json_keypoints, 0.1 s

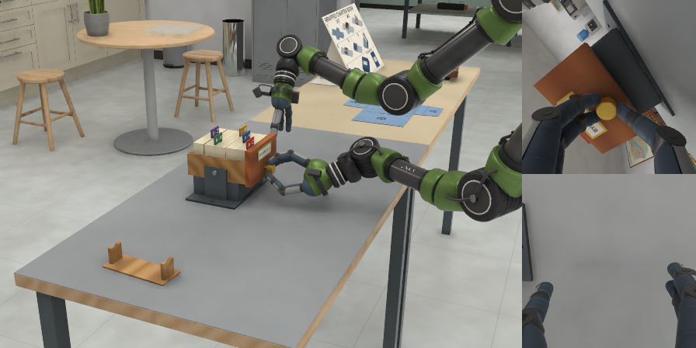R 632 -465 72, 8 -2 -100, -18 -98 0, 126, tips 0 -79 143, 12 78 145, -12 77 145. L 631 -197 74, 94 -34 1, 23 62 -75, 16, tips 0 16 145, 12 -18 146, -12 -16 146. Base. Camera 537 1353 691, 7 -92 -37, -100 -8 0
{"right": {"points": [622.4, -463.4, 191.4, 644.8, -393.4, 71.7, 619.1, -537.2, 72.0], "thumb": [0.0, -78.5, 143.3], "index": [11.5, 77.9, 144.9], "middle": [-11.5, 77.5, 144.6]}, "left": {"points": [518.2, -156.3, 72.7, 635.3, -185.6, 60.1, 627.2, -207.7, 87.0], "thumb": [0.0, 16.1, 145.2], "index": [11.5, -18.0, 146.4], "middle": [-11.5, -15.6, 146.0]}, "base": [0.0, 0.0, 0.000]}

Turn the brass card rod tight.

{"right": {"points": [622.4, -463.2, 191.4, 644.8, -393.3, 71.7, 619.2, -537.1, 71.9], "thumb": [0.0, -79.1, 143.2], "index": [11.5, 78.6, 144.5], "middle": [-11.5, 77.7, 144.4]}, "left": {"points": [517.5, -158.2, 71.2, 632.1, -194.2, 51.7, 628.8, -203.2, 91.0], "thumb": [0.0, 18.5, 145.1], "index": [11.5, -21.6, 146.4], "middle": [-11.5, -19.2, 146.0]}}
